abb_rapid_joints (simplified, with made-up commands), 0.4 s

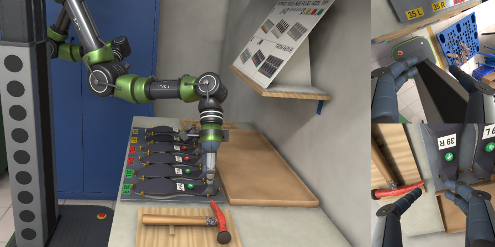R joints 30 23 78 -33 -83 -112, 545 -545 898, 8 3 -100, 13 99 4, 42, tips 0 -30 146, 12 29 146, -12 29 147. L joints -15 -35 138 65 -99 90, 197 26 962, -3 -42 -91, -43 -81 39, 58, tips 0 39 146, 12 -37 147, -12 -37 147. Torso joints 684. Base. Camera 369 -1323 1321, 12 94 -33, 99 -9 9
T_ROB_R: MoveAbsJ [29.9,22.8,78.5,-33.1,-82.6,-111.8], v10, fine, tool0;
T_ROB_R: g_MoveTo 41.8;
T_ROB_R: Set_thumb [0.0,-30.0,145.6];
T_ROB_R: Set_index [11.5,29.0,146.4];
T_ROB_R: Set_middle [-11.5,28.8,146.6];
T_ROB_L: MoveAbsJ [-15.3,-35.1,137.9,65.1,-99.0,89.7], v10, fine, tool0;
T_ROB_L: g_MoveTo 58.4;
T_ROB_L: Set_thumb [0.0,38.6,145.8];
T_ROB_L: Set_index [11.5,-37.0,146.9];
T_ROB_L: Set_middle [-11.5,-37.0,146.6];
Set_torso [683.7];
Set_base [0.0,0.0,0.0];

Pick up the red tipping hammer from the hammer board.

T_ROB_R: MoveAbsJ [38.0,31.8,61.9,-32.9,-70.1,-121.5], v300, fine, tool0;
T_ROB_R: g_MoveTo 42.3;
T_ROB_R: Set_thumb [0.0,-30.4,145.5];
T_ROB_R: Set_index [11.5,29.1,146.3];
T_ROB_R: Set_middle [-11.5,28.3,146.9];
T_ROB_L: g_MoveTo 58.3;
T_ROB_L: Set_thumb [0.0,38.5,145.8];
T_ROB_L: Set_index [11.5,-37.5,146.9];
T_ROB_L: Set_middle [-11.5,-36.5,146.5];
Set_base [0.0,0.1,0.0];
